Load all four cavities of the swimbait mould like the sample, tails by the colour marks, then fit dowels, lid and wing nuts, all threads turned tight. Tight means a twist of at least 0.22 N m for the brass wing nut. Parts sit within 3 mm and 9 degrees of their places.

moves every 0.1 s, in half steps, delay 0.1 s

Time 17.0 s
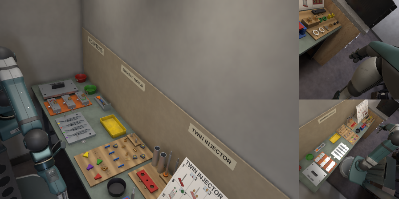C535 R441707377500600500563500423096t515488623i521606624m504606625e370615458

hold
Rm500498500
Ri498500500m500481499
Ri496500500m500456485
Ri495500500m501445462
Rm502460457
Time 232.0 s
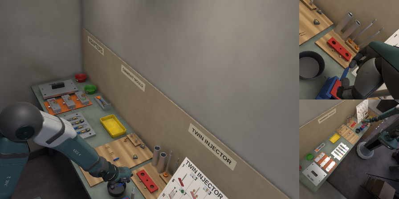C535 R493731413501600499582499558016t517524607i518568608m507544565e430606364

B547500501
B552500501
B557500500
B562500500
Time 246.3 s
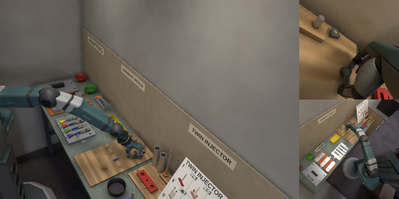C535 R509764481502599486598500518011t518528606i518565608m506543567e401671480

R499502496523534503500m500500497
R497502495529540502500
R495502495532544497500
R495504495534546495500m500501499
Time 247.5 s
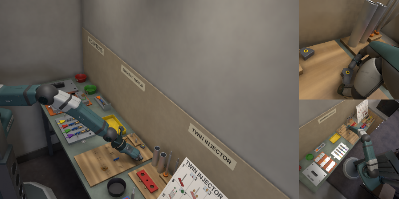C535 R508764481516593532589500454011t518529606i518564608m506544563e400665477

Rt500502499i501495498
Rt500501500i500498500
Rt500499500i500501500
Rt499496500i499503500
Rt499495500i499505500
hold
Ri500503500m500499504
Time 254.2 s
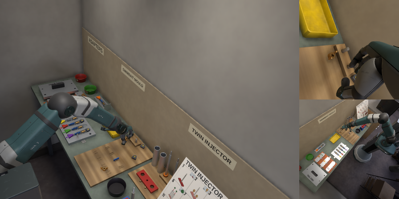C535 R497750498519598491542500591017t517524606i517569608m506544574e434639427

B464500500
B472500500
B479500500
B487500500
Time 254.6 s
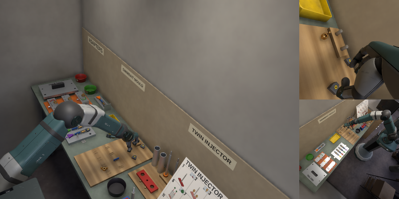C535 R505750486519598491542500591017t517524606i517569608m506544574e443639414

B494500500
hold
hold
hold
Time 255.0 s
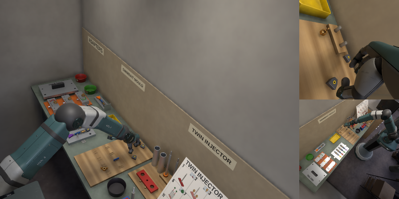C535 R506750485519598491542500591017t517524606i517569608m506544574e445639412

hold
R503516493500502500500
R506536489500504502500
R509548486500504502500
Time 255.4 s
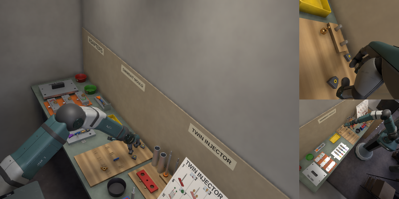C535 R507753484518598491543500590017t517524606i517569608m506544574e446640412

R510546488500504500500
R504540491
R501532496t500504500i500495500
R500518500
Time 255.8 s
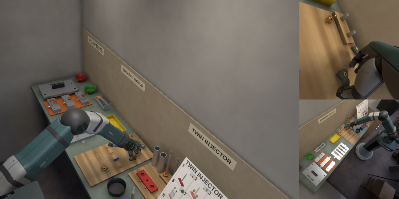C535 R508763481518598491545501589016t517525606i517568608m506544574e449646414

R500506500t500504500i500495500
Ri500495500
Rt500502500i501495500
Rt500498500i500499499
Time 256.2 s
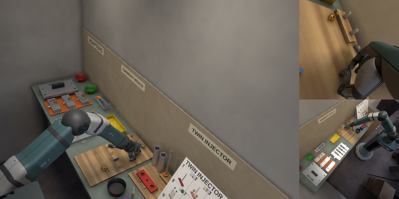C535 R508763481518598491545500589010t517529607i518563608m506544574e449647414

Rt500501499i500498498m500500499
Rt500502499i500497498m500500497
R500500500502502502500
R500500500504510507500t501504498i501495498m500500497
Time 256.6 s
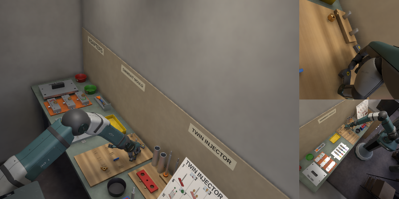C535 R508763481518598491545500589010t517529606i518563608m507544572e449647414

R502500500507520513500i501494498m500500497
R504502499512528516500t500504498i501493497m500500497
R503502497514534519500m500500497
R503502495517538521500
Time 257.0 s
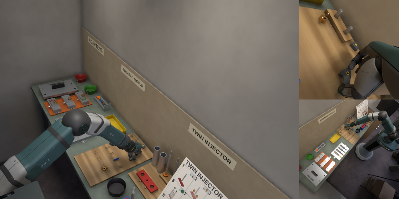C535 R508763482507600495559500581009t518529607i518563608m507544569e450647413

R501502496519540522500m500500497
R501504496521540520500
R501504496520536516500m500500497
R501504496517530515500
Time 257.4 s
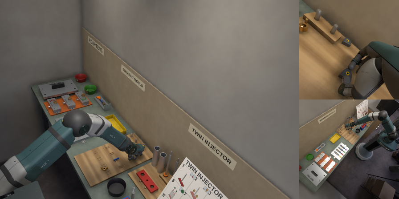C535 R508763481492599512581500559009t517529607i518563608m507544565e451647412

R500502498515524511500
R500502498509514506500m500501498
hold
hold
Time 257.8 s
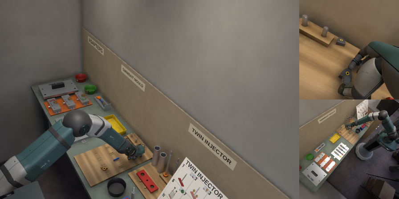C535 R508763481488597520587500549010t517529607i518563608m507545563e451646412

R500492500
R497482497
R481474488500498500500
R458472476
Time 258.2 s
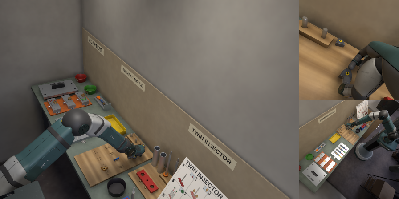C535 R507761481488597520587500549010t517529607i518563608m507545562e450645411

R432474459500496500500
R413478449500494500500
R409482448500492500500
R414486451498494500500
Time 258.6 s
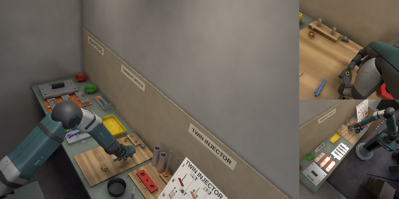C535 R490756471488597520585500553010t517529607i518563608m507545562e442631406

R430488460498494500500
R449490472
R470494486
hold
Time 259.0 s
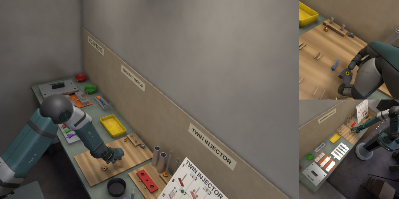C535 R479754464488597519583500555010t517529607i518563608m507545562e437625404

hold
R500500500500500500500
R500500500
hold
B505500500
B514500500
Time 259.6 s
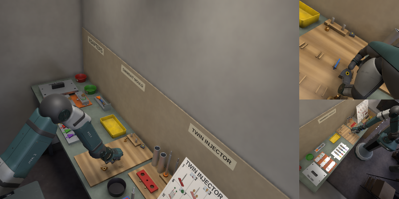C535 R479754464487597519583500555010t517529607i518563608m507545562e437625404

B526500500
B536500499
B545500499
B552500499
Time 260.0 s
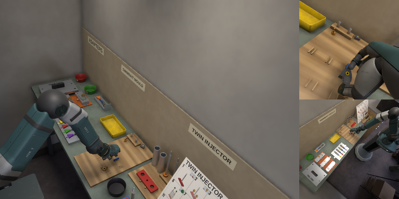C535 R473754472487597519583500555010t517529607i518563608m507545562e432625411

B558500499
B564500499
B568500499
B570500499
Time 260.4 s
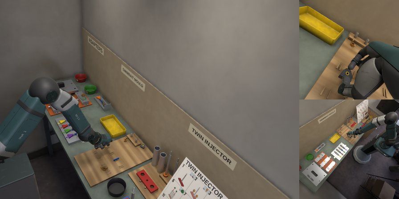C535 R457754494487597519584500555010t517529607i518563608m507545562e413625437

B570500498
B568500498
B564500499
B560500499
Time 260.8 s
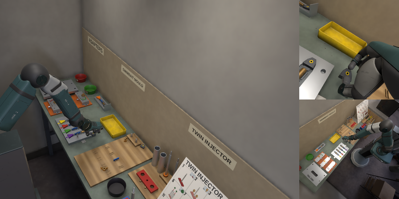C535 R442754515488597519584500555010t517529607i518563608m507545562e400625454

B554500499
B547500499
B538500499
B528500499
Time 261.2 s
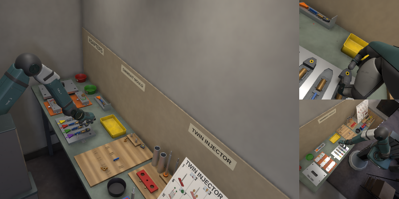C535 R429754533488597519584500554010t517529607i518563608m507545562e387625473

B517500500
B507500500
hold
hold
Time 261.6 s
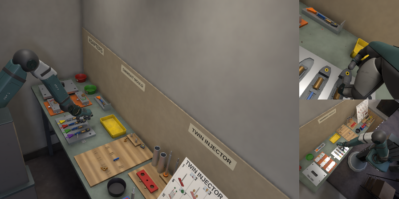C535 R424754540488597519584500554010t517529607i518563608m507545562e382625480

R498500500
hold
hold
hold
